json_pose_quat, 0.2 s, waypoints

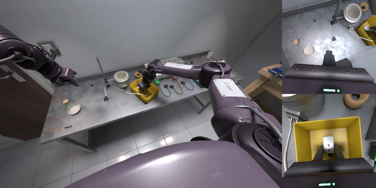R 629 -211 853, 32 13 -94, 38 -93 0, 34. L 587 187 1085, 28 -19 -94, -40 -92 7, 0. Camera 129 -25 1452, 59 -21 -78, -33 -94 0
{"right": {"position": [0.629, -0.211, 0.853], "rotation": [0.035, -0.966, -0.189, -0.173], "gripper": 0.034}, "left": {"position": [0.587, 0.187, 1.085], "rotation": [0.068, 0.965, -0.194, 0.161], "gripper": 0.000}}

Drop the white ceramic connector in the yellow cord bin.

{"right": {"position": [0.630, -0.211, 0.847], "rotation": [0.035, -0.966, -0.189, -0.174], "gripper": 0.000}}
